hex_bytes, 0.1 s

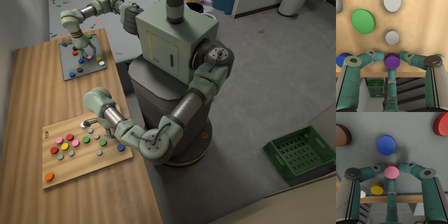R -521 770 894, 0 100 0, 18 0 98, 32, tips 0 -24 146, 21 12 147, -21 12 147. L -271 762 383, 0 100 0, -77 0 64, 35, tips 0 25 145, 21 -14 145, -22 -13 145. Base. Camera 1574, -3 85 53, 100 4 0

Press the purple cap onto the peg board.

800800800800800800E7A8008008007F17F47F38127F97F37F77CC74F800800800A77800800800800800800800800800800800800
